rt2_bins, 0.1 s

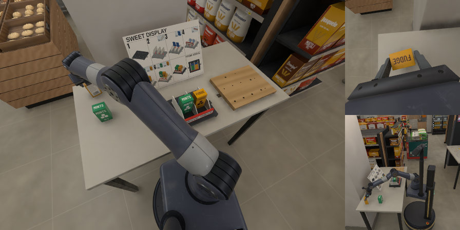R 625 499 944, 45 26 -85, 49 -87 0, 64. Base. Head -9 58. Camera 9 144 1504, 52 -8 -85, -16 -99 0

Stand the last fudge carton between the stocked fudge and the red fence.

0 128 128 128 128 128 128 110 128 128 128 128 128
